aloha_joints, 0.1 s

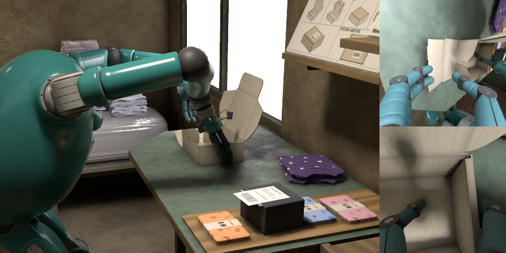R joints 126 47 -106 99 -101 66 -3, 575 -94 23, 35 -12 -93, -8 -99 10, 66, tips 0 -42 144, 12 42 146, -12 42 146. L joints 93 75 -68 79 -49 70 -75, 574 220 80, -2 -64 -77, -3 -77 64, 35, tips 0 26 146, 12 -27 148, -12 -24 146. Torso joints 390. Base. Camera -38 -1553 571, 31 91 -27, 95 -32 0
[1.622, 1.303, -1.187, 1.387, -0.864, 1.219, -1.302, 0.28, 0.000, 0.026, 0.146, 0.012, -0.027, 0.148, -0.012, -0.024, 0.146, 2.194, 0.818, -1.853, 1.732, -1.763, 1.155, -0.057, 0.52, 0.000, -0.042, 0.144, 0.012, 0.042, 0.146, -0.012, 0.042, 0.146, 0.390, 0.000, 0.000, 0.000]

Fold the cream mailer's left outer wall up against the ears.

[1.595, 1.291, -1.230, 1.344, -0.839, 1.191, -1.379, 0.27, 0.000, 0.027, 0.146, 0.012, -0.026, 0.147, -0.012, -0.025, 0.146, 2.184, 0.794, -1.866, 1.714, -1.761, 1.164, -0.064, 0.40, 0.000, -0.041, 0.145, 0.012, 0.037, 0.146, -0.012, 0.037, 0.146, 0.390, 0.000, 0.000, 0.000]
